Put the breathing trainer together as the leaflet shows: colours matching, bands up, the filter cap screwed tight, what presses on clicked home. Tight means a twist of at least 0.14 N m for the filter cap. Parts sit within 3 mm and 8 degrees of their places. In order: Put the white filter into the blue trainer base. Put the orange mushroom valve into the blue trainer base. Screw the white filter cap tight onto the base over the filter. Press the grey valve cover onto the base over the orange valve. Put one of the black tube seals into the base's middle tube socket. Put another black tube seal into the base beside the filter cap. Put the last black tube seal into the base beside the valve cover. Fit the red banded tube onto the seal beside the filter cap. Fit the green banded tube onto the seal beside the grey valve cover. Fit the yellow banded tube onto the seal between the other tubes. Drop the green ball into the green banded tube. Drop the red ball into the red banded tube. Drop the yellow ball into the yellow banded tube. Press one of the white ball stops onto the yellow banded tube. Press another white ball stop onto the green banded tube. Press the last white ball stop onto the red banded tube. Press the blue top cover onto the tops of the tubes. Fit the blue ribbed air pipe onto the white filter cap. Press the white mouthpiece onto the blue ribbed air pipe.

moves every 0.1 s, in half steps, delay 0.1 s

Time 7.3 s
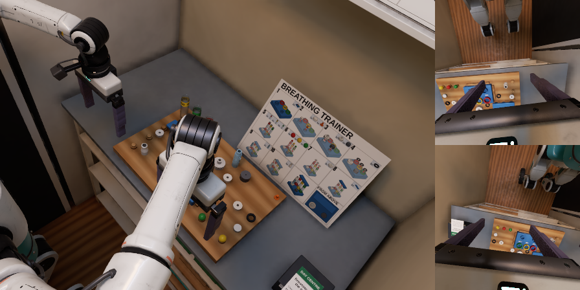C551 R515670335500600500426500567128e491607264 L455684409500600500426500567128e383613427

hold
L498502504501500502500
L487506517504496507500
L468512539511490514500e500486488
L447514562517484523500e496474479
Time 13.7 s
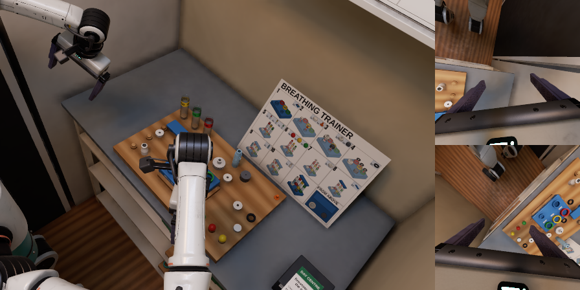C551 R514689344500600500517500599128e513641271 L426682440460589521418455535128e381602418

B523500513
B538501522
B549501529
R500502504 L500502504 B555502532
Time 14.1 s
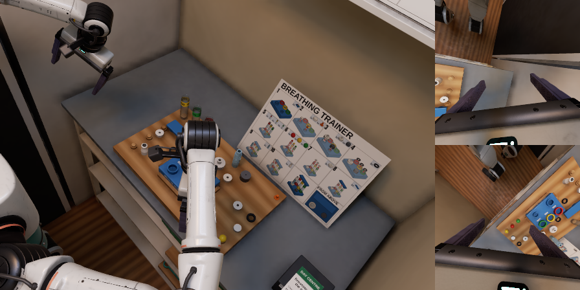C551 R521689359500600501512499599128e525641290 L428681451459589519416455531128e385602428

R499500503 L498500501500498500500 B554502532
B548501528
B538500522
R500498496500500500500 B523500514
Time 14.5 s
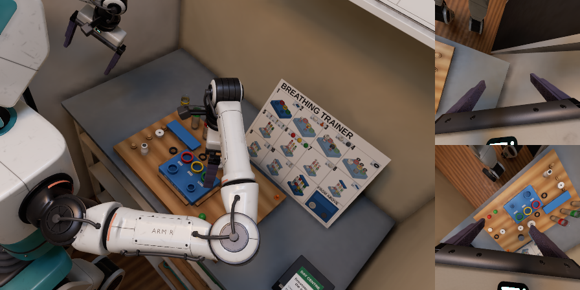C551 R532690392500600500502500600128e541641319 L430682474457589514414455522128e389602444

L501498497
hold
R498498494
hold
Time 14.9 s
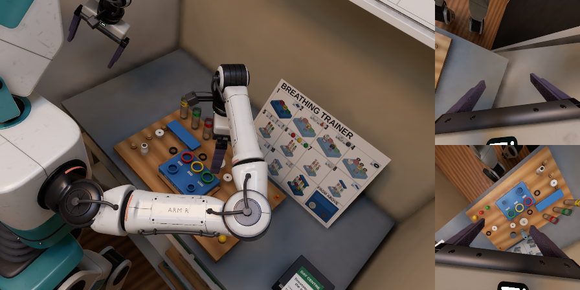C551 R532689393500600500501500600128e542641322 L430681475457589514413455521128e390602446

L501502502
hold
hold
hold
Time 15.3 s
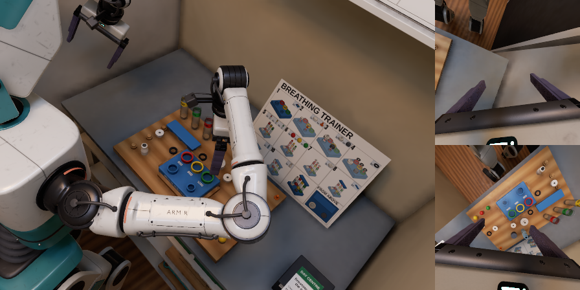C551 R533689393500600500501500600128e542641321 L430682475457589514413455521128e389602445

R506496491500500500460
R514494481500500500460
R529518463500500500460
R541548445
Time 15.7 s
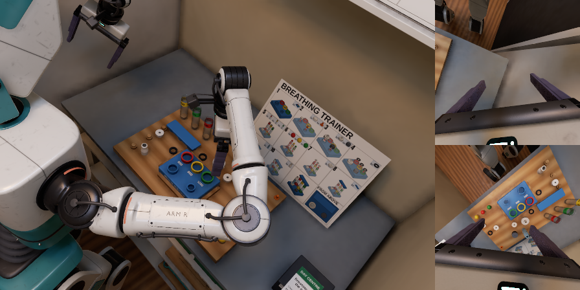C551 R535689391500600500501500600128e542643317 L430682475457589514413455521128e390602446

R546566435500500500460
R546570435500500500460
R546572438500500500460
R547572437499500498478
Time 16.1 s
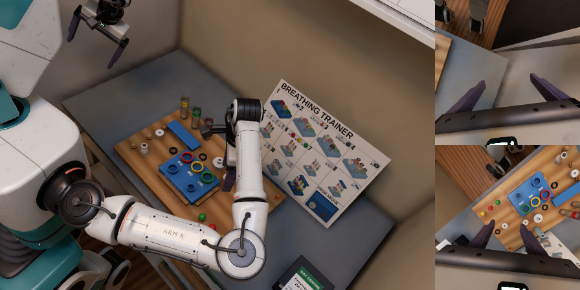C551 R546705375499600501501499600042e539652302 L430682475457589514413455521128e389602446

R546574438
R543576442
R535582454
R525584468
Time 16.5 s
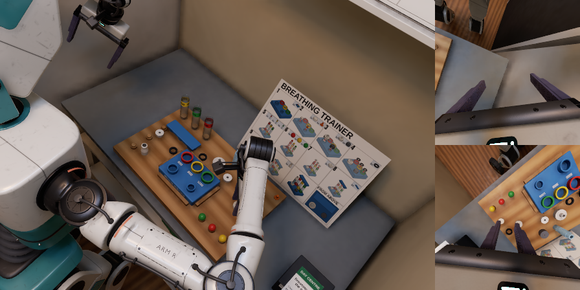C551 R555720364500600500501500600039e534658291 L430682475457589514413455521128e389602446

R513568483
R504544495
R500520500500500500500
hold
